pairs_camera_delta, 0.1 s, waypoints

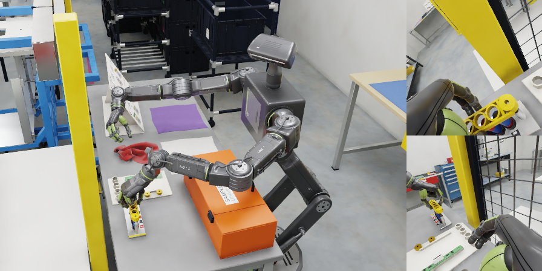R -346 8 1988, 52 85 -6, -61 32 -73, 40, tips 15 19 125, 24 74 125, 7 74 125, -10 40 66, -22 39 59. L -269 255 1705, -4 84 55, 95 -14 28, 28, tips 15 -24 124, 24 -66 125, 7 -67 125, -10 -43 56, -22 -42 51. Base. Camera 1257, 3 -83 -55

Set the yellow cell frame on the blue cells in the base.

R: position x=+0 y=+0 z=+0 rotation rx=-0.7 ry=+0.6 rz=-0.1 grip=+1 thumb thumb_x=+0 thumb_y=+0 thumb_z=+0 middle middle_x=+0 middle_y=+0 middle_z=+0 ring ring_x=+0 ring_y=+1 ring_z=+0 little little_x=+0 little_y=+0 little_z=-2 | L: position x=+0 y=+4 z=+3 rotation rx=+0.4 ry=+0.4 rz=+0.2 grip=-15 thumb thumb_x=+1 thumb_y=-11 thumb_z=-2 index index_x=-1 index_y=+4 index_z=-1 middle middle_x=+0 middle_y=+5 middle_z=-2 ring ring_x=+0 ring_y=+0 ring_z=+0 little little_x=+0 little_y=+0 little_z=+0 | base forward=+0 left=+0 turn_left=+0.0
